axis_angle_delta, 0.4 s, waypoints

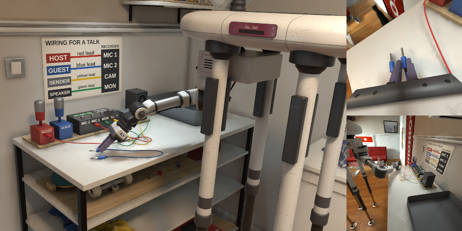R 660 182 32, 31 64 -70, 90 -44 -1, 14. Base. Camera -467 974 600, 65 -71 -29, -73 -69 5

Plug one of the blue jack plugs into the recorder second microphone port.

position: 1.7 -1.0 2.8; rotation: -0.02 0.02 -1.00 19.7; gripper: 0.0
base: 0.0 0.0 0.0
